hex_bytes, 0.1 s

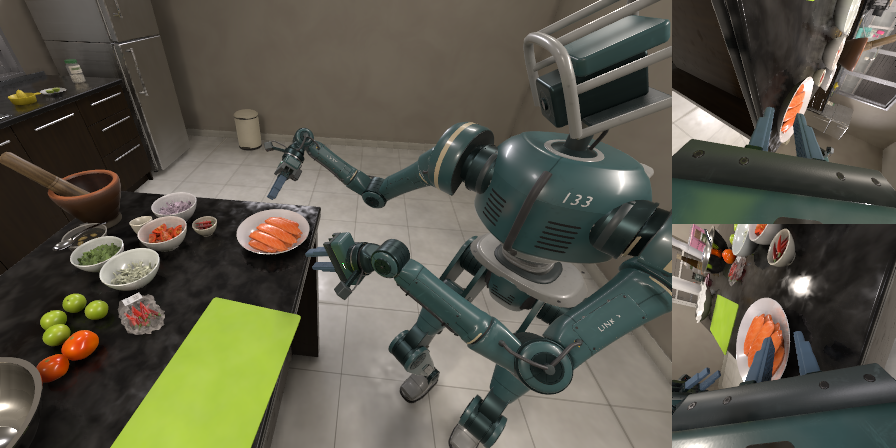R -185 521 826, -42 58 -70, -37 59 71, 28. L -39 523 543, -74 48 47, -41 -88 25, 28. Camera 595, 1 61 79, 100 -2 0

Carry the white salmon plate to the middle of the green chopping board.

7FD7FE8268037C581ABF08087FE82D7F8822894BF0
